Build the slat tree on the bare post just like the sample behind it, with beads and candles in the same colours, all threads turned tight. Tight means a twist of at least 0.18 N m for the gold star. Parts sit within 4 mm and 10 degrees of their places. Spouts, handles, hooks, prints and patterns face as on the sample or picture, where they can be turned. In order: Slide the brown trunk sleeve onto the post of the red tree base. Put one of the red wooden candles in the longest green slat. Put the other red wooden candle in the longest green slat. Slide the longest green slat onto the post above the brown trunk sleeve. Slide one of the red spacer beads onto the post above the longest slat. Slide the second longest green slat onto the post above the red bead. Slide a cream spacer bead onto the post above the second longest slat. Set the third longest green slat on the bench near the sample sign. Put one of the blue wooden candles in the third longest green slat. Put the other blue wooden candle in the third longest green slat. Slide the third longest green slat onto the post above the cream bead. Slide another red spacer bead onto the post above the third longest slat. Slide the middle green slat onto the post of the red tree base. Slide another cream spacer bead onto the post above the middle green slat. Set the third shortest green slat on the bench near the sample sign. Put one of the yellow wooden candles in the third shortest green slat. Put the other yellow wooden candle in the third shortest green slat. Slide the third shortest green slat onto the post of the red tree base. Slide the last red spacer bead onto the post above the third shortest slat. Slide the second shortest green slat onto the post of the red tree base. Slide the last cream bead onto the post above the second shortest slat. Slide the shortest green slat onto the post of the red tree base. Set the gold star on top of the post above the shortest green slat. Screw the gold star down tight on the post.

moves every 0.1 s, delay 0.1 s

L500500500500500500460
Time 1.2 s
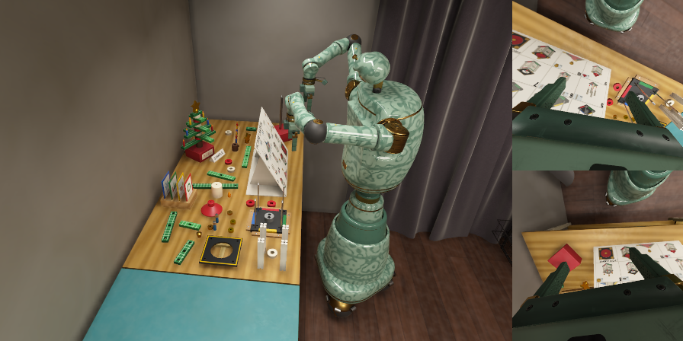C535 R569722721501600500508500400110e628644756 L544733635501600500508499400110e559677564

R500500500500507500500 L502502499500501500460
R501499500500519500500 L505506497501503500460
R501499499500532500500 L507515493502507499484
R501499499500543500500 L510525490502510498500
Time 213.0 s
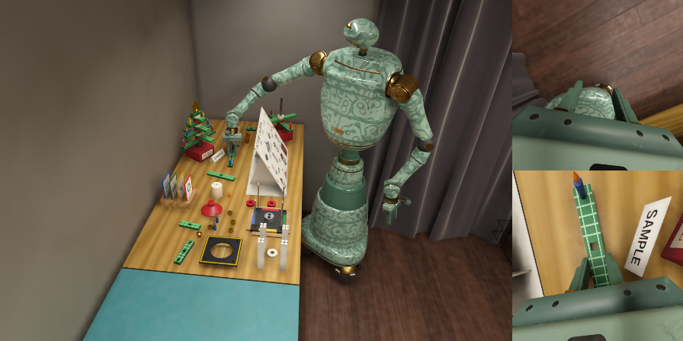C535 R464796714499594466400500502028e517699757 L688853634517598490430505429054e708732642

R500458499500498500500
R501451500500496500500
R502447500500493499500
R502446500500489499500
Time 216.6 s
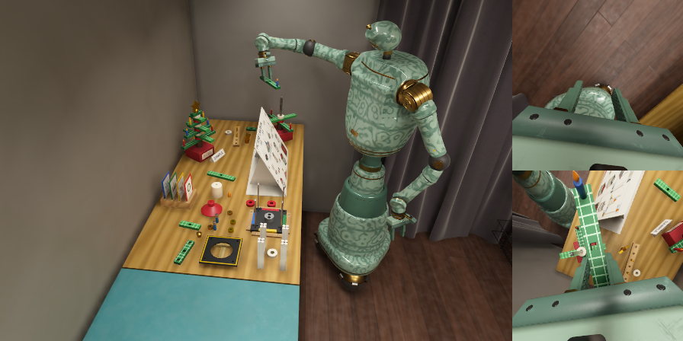C535 R522703768515594469410500456028e588662795 L685853598511598484407505465054e706732595

B493517467
B496509482
hold
hold
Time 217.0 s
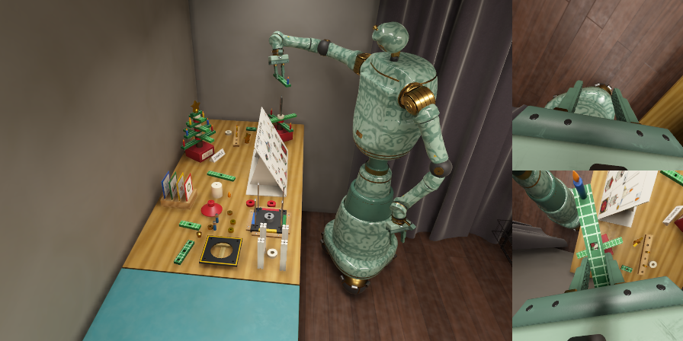C535 R534703775512594468407500464028e599662796 L683853591509598483404505473054e704732588

R499500500
hold
hold
hold
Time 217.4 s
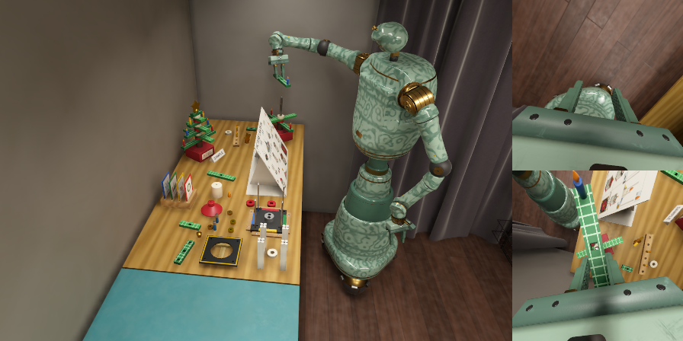C535 R534703775512594468407500464028e598662796 L683853592510598483404505472054e704732589

hold
R503496503500498500500
R508492505500496500500
R512496509500495500500
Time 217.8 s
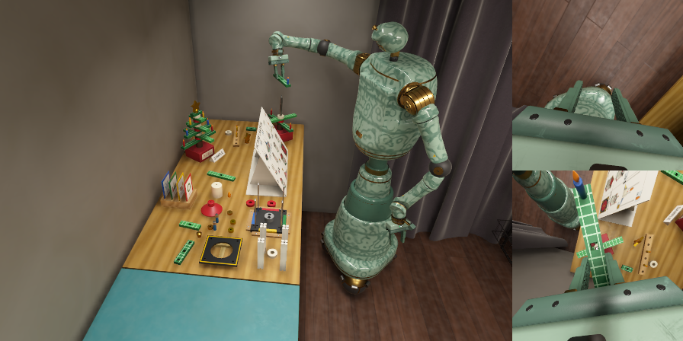C535 R535702776513594469408500462028e599662797 L683853592510598483404505472054e704732589

R514506512500494500500
R513522511500493500500
R510535507500493500500
R506539504500495499500
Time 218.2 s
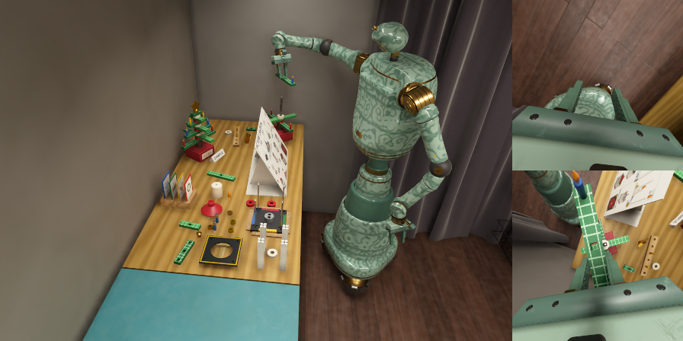C535 R540707780516594470411500453028e604664799 L683853592510598483404505472054e704732589

R502535502
R500527501500499500500
R500518500
hold
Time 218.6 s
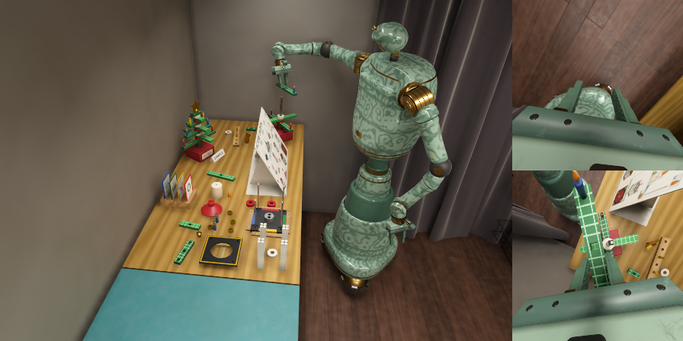C535 R541721781518594470413501450028e604666799 L683853592510598483404505472054e704732589

R500502500
hold
hold
hold
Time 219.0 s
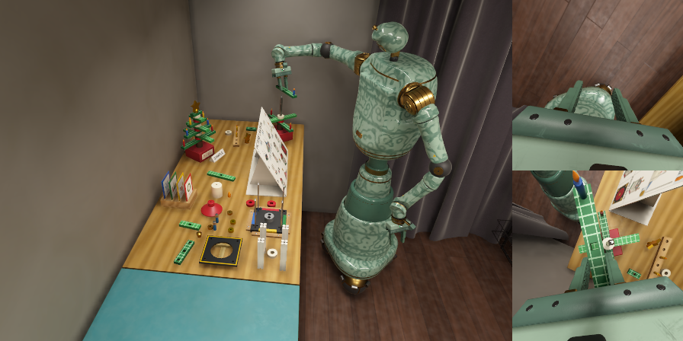C535 R541722781517594470413500450028e604667799 L683853592510598483404505472054e704732589

R494500496
R488501492
R484503490
R484504491
R490508494
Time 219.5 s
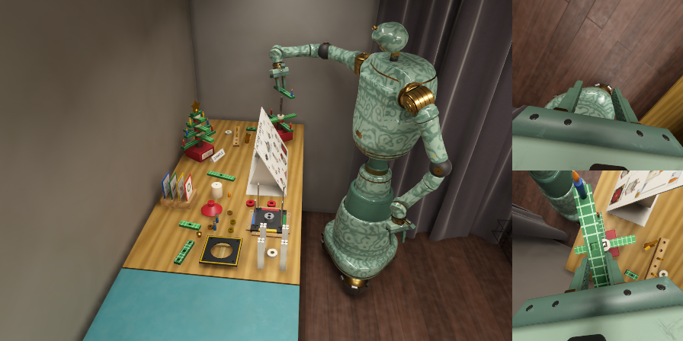C535 R536723778518594470413501450028e597667795 L683853592510598483404505472054e704732589

R496511498
R500511500500501501500
R501511500
R500510500
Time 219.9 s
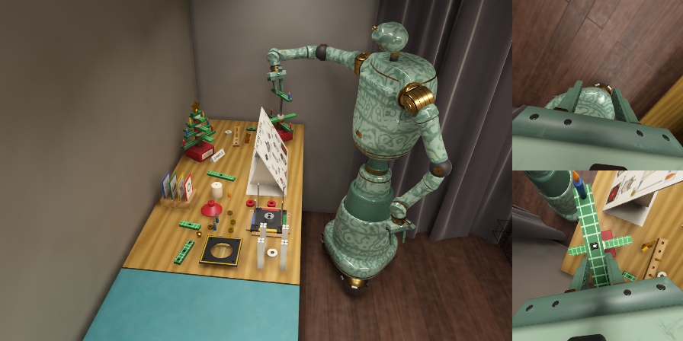C535 R534728777517594470413500451028e597669795 L683853592510598483404505472054e704732589

R500512500
R500518500
R500525500
R500531500
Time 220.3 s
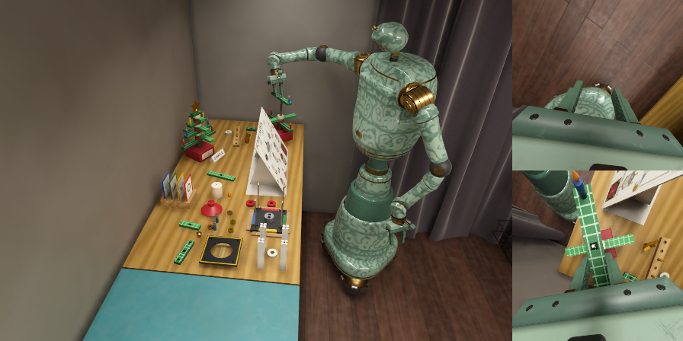C535 R534735777517594470413500451028e596671794 L683853592510598483404505472054e704732589

R500534500
R500536500
R500535500
R500530500
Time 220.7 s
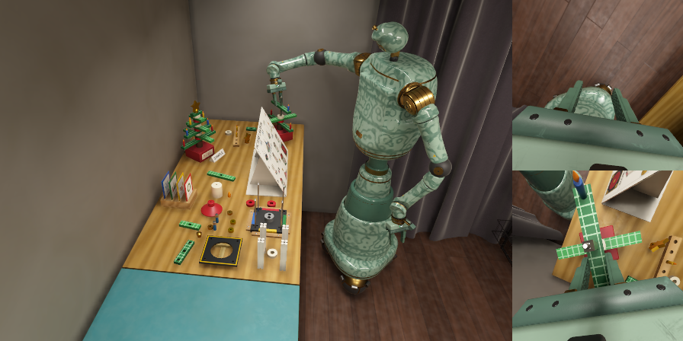C535 R534750777517594470413500451028e593677791 L683853592510598483404505472054e704732589

R500523500
R500516500
R500511500
R500505500
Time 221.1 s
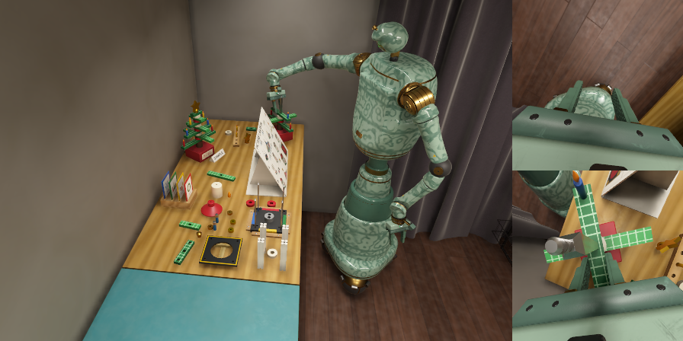C535 R534759777517594470413500451028e592681789 L683853592510598483404505472054e704732589

hold
hold
R500502500
R500500500500500500510
hold
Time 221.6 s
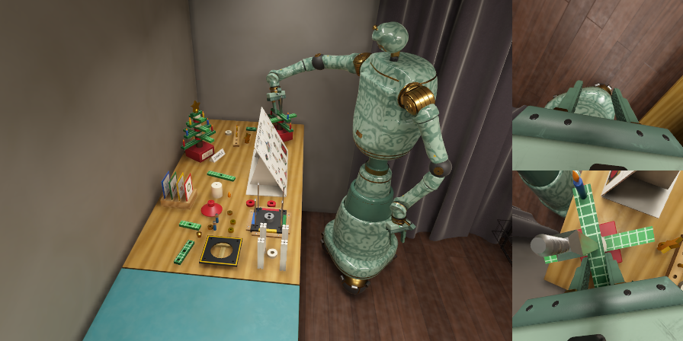C535 R534759777517594470413500451034e592681789 L683853592510598483404505472054e704732589

R500500500501500501507
hold
R501497500500500500500
R499493502
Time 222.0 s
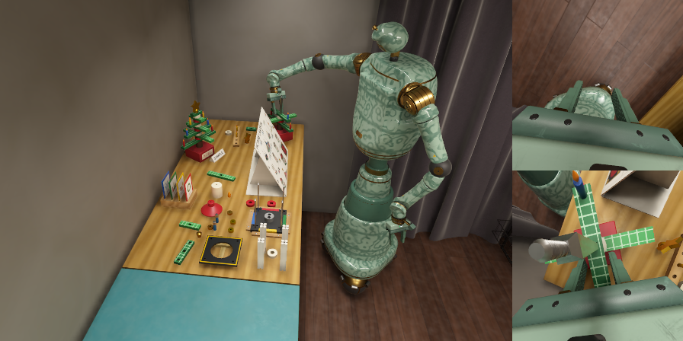C535 R534759776517594470413500451041e592680789 L683853592510598483404505472054e704732589

R497486505
R496475507
R497466508
R498458505
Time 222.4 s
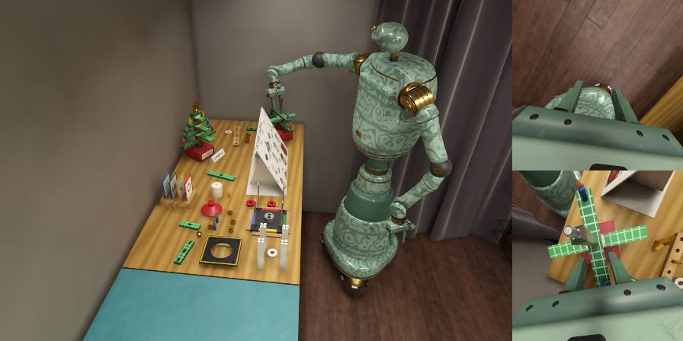C535 R533749779517594470413500451041e592677791 L683853592510598483404505472054e704732589

R500453502
R502451499
R503450499
R503451498
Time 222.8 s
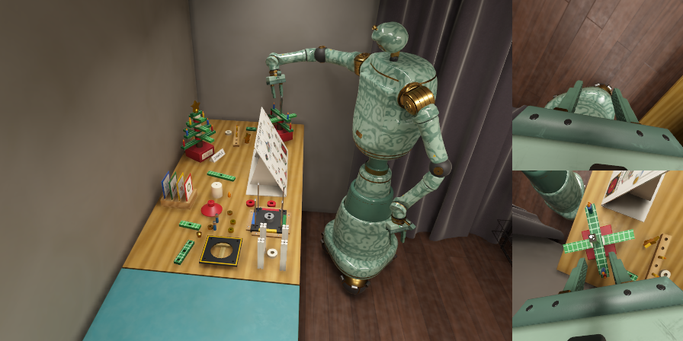C535 R533729780516594470413500451041e596669794 L683853592510598483404505472054e704732589

R503454497
R504461497
R504468497
R503477497
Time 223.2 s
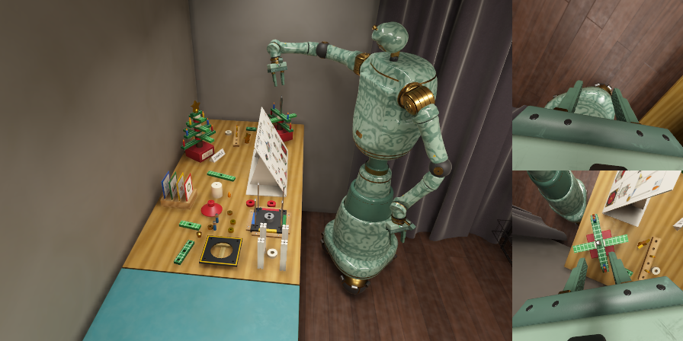C535 R534712778516594470413500451041e597664795 L683853592510598483404505472054e704732589

R502485498
R502492499
R501497499
hold
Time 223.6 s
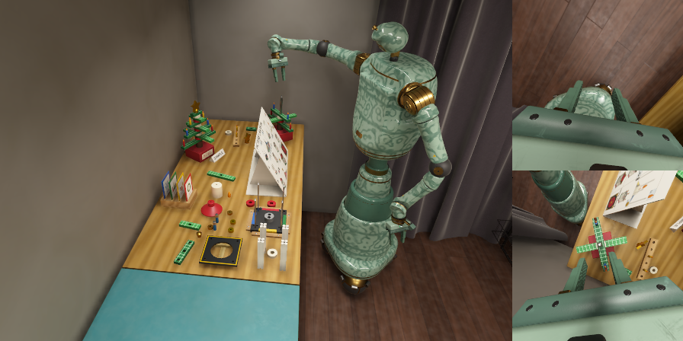C535 R535708778517594470413500451041e598663795 L683853592510598483404505472054e704732589

hold
B501500502
R500500500 B502499508
B505498518
B507497528
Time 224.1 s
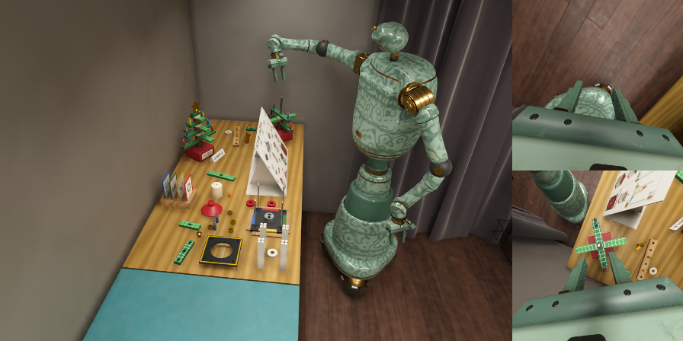C535 R533708776517594470414500450041e593663794 L683853592510598484404505471054e705732590

B510497537
B512496546
B515495554
B517495560
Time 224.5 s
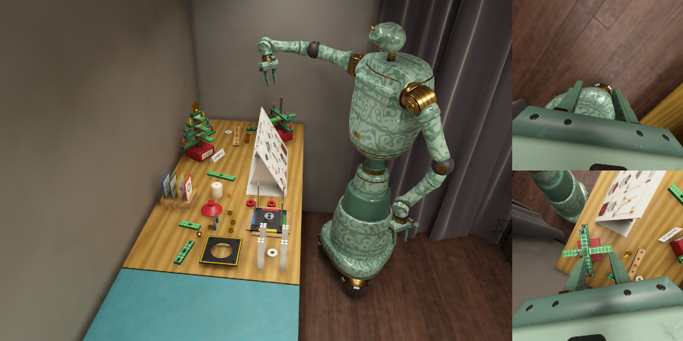C535 R517708759521594472420500440041e573663783 L688853595512598485409505460054e710732596

B518495566
B519494572
B521494577
B522494580
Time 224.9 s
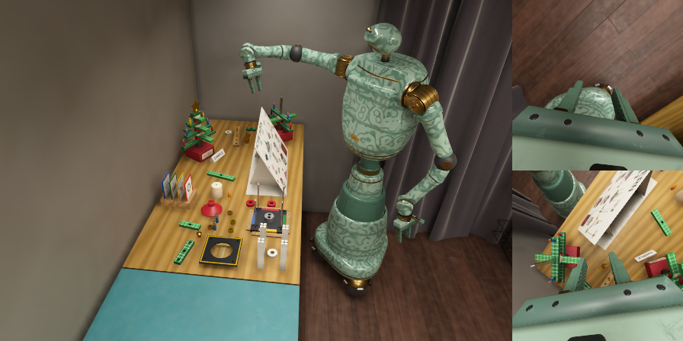C535 R495708728526594477434500425041e544663761 L696853601514598487418505442054e717732607

B523493582
B523493583
B523493583
B522494582
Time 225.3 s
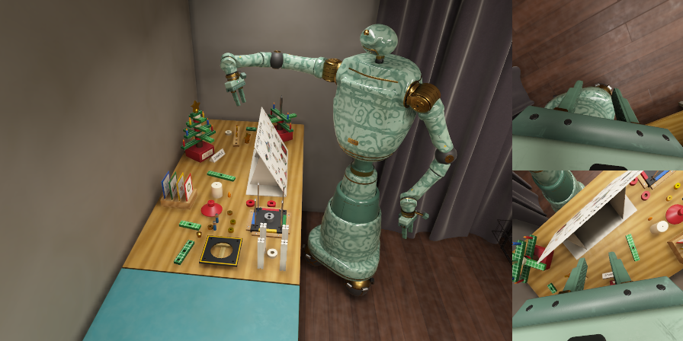C535 R476708684531594484454500411041e516663729 L702853610517598491435505424054e722732621

B521494579
B520494575
B519494570
B518495565
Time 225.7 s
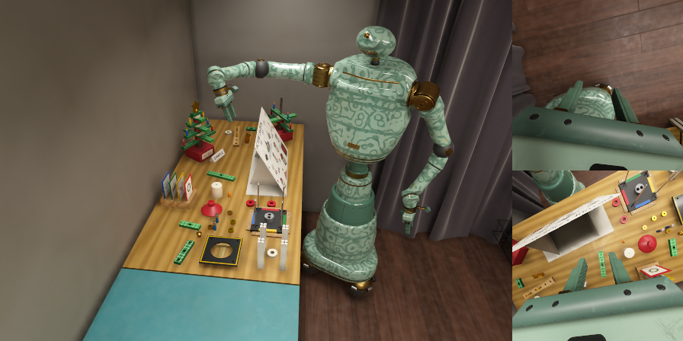C535 R470708640533594492476500403041e499663694 L707853620519598496454505411054e724732634

B516495559
B514495551
B512496542
B509497534
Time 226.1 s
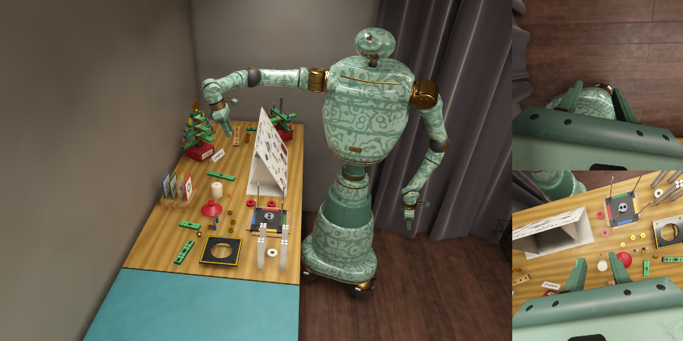C535 R471708611534594497491500400041e493663673 L709853626519598498468505405054e723732642

B506498525
B504499515
hold
hold
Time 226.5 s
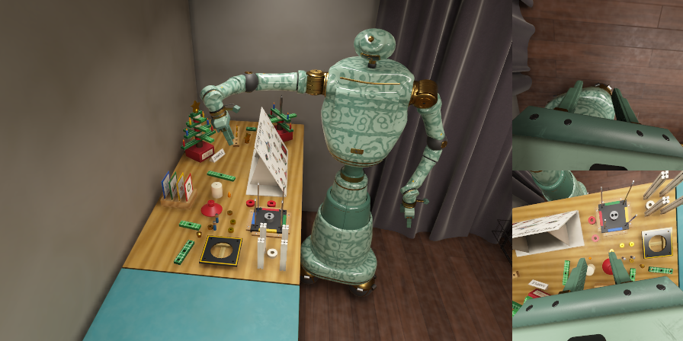C535 R474708596534594500499500400041e490663659 L709853630519598500475505403054e723732647

hold
hold
hold
hold
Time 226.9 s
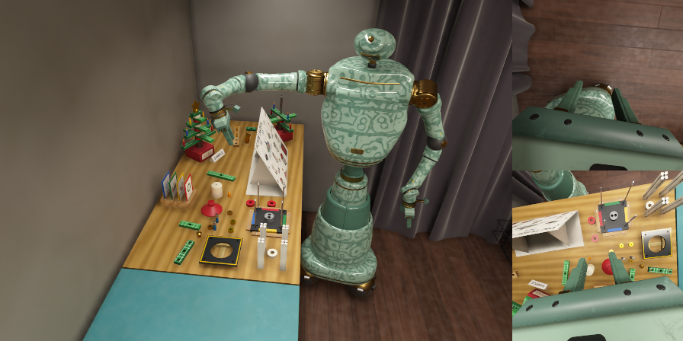C535 R474708596534594499498500400041e491663659 L709853630519598500475505403054e723732647

R500502500 L500502500
R500509500e499511499 L500509501e500509499
R500518500e499521499 L500517501e500517499
R500525500e498526500 L500524501e498523498
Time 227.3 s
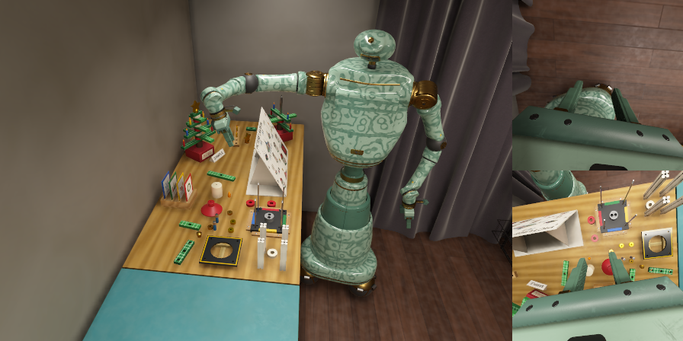C535 R474712596534594500498500400041e490668659 L709857630519598500475505403054e722736646

R500526499e498525500 L500526500e495524497
R500524500e498525500 L500524500e497523497
R500522501e498524500 L500521500e499521498
R500521501e498523500 L501521500e499520498
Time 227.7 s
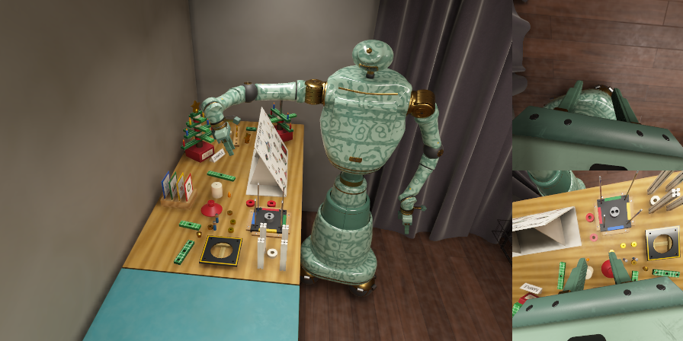C535 R474723596534594499498500400041e490678659 L709867630519598500475505403054e721746645

R501518501e498522500 L500519500e500519499
R501512501e498521500 L500514499e505516501
Re499513500
L500501499
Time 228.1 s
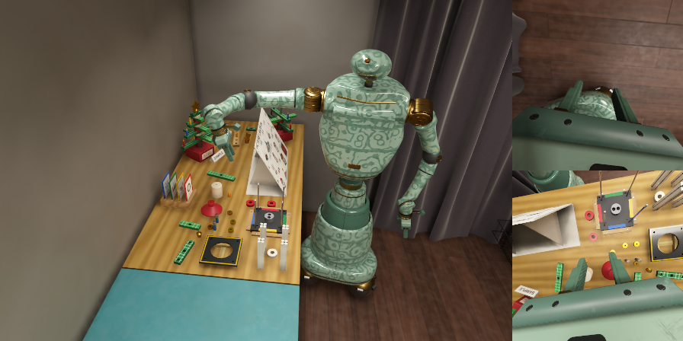C535 R474728596534594499498500400041e489687660 L709873630519598500475505403054e722752645

hold
hold
hold
R502493500500500500518
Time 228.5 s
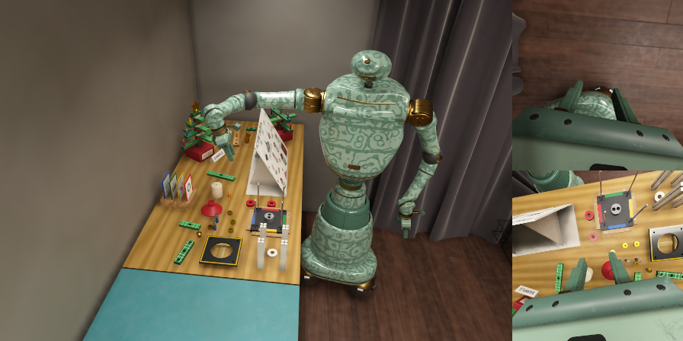C535 R474728596534594499498500400041e489686660 L709873630519598500475505403054e722752645

R505483502500501500500
R510473504500503499500
R515468506500504498500
R521476507500506497500
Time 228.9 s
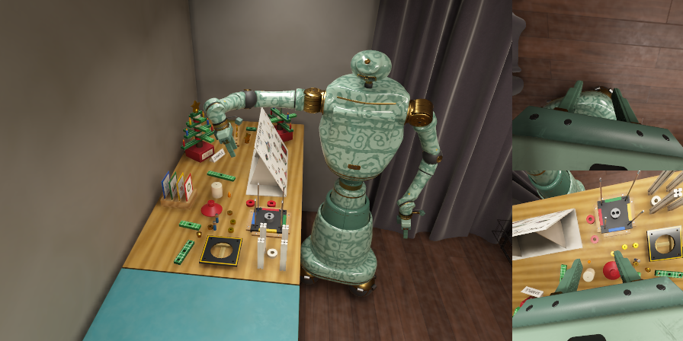C535 R478718598535593498495500400059e489684662 L709873630519598500475505403054e722752645

R525490508500508497500
R526510508500510496500
R524526507499511495500
R520540505499513494500
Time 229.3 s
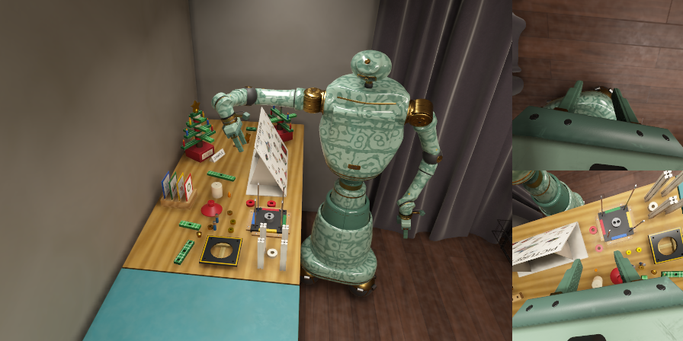C535 R488721601539592492481500402059e490685672 L709873630519598500475505403054e722752645

R515548503498515493500
R510553501498516493500
R507554500497516494500
R505554499497516494500
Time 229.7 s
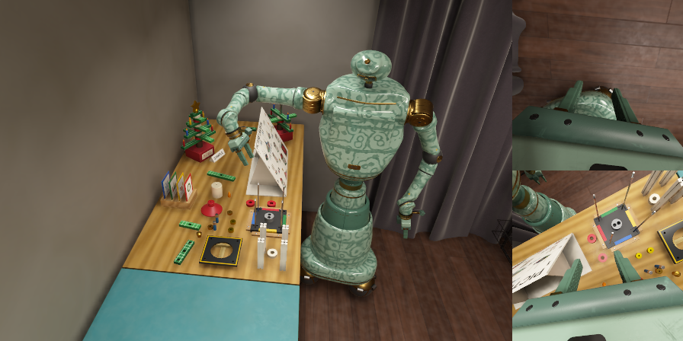C535 R493742602545588481461500408059e492685680 L709873630519598500475505403054e722752645

R504554499497516495500
R502555499497514496500
R501555499497511497500
R501555500498507498500
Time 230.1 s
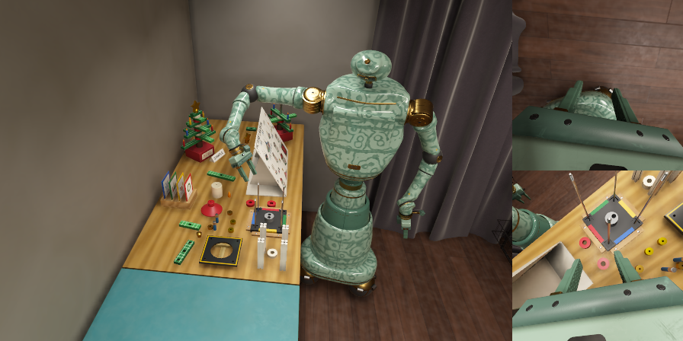C535 R495765601546583469444500417059e491687680 L709873630519598500475505403054e722752645

R500554500
R499548500
R499539501
R500528501
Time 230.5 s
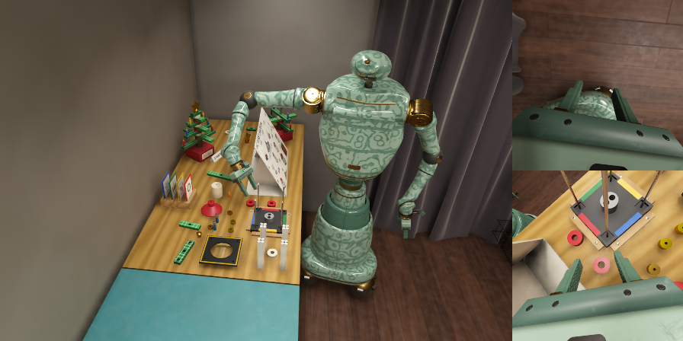C535 R495785602546583468442500419059e490693672 L709873630519598500475505403054e722752645

R500518501
R500509500
hold
hold
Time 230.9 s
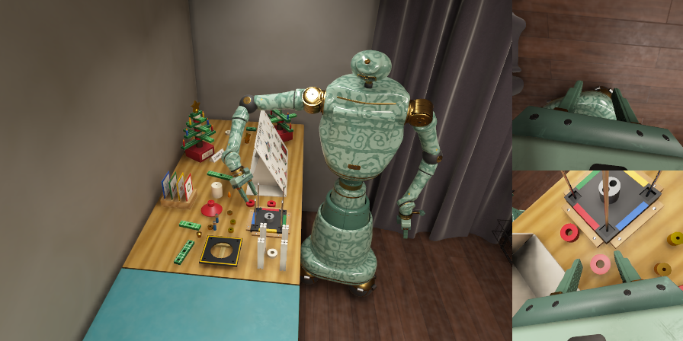C535 R495790602545583467442500419059e490696669 L709873630519598500475505403054e722752645

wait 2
R500505500500501500500
R500510500
R500515500e499505489
R500517500e500505489
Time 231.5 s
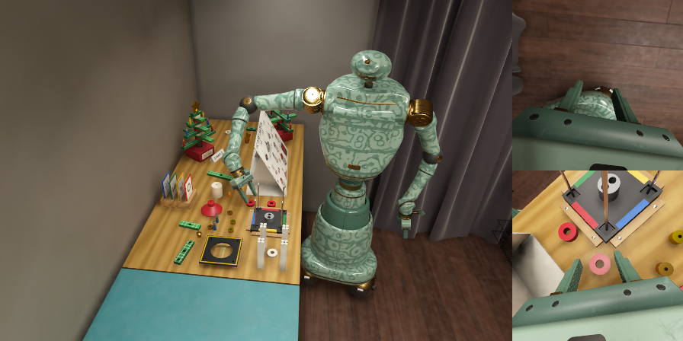C535 R495792602545583467441500419059e490697667 L709873630519598500475505403054e722752645

R500514499
R500510501
R500505500
hold
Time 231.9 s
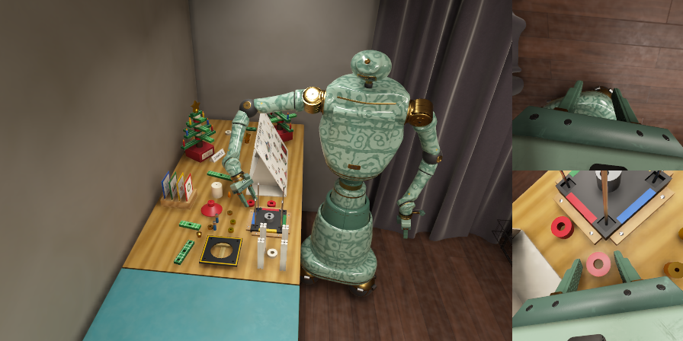C535 R495798602545583467441500419059e490699665 L709873630519598500475505403054e722752645

R500500500
R500500501500500500460
R500500500500500500460
R500499500500500500460
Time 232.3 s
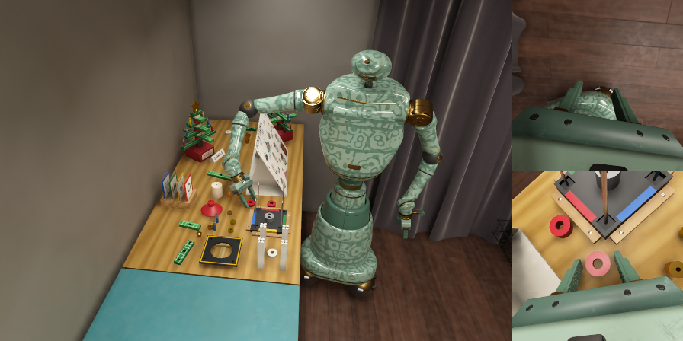C535 R495798602545583467441500419042e490699664 L709873630519598500475505403054e722752645

R500499500500500500490
R500500500500500500490
R501500500500500500490
hold
hold
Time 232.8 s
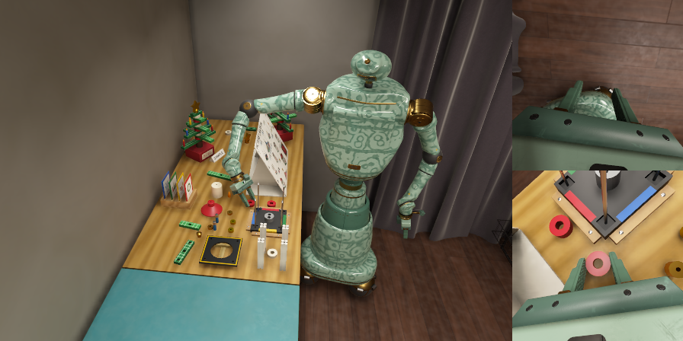C535 R495798601545583467441500419042e490699665 L709873630519598500475505403054e722752645

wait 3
R500492500
R500482500
R499468501
R499458501
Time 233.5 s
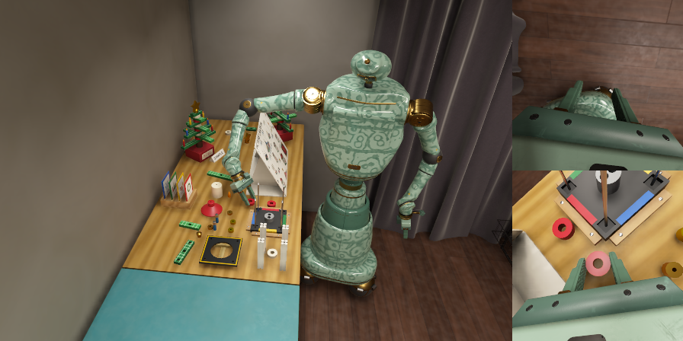C535 R495793601545583467441500419042e490695668 L709873630519598500475505403054e722752645

R498450501
R497447502
R495446503
R493447504
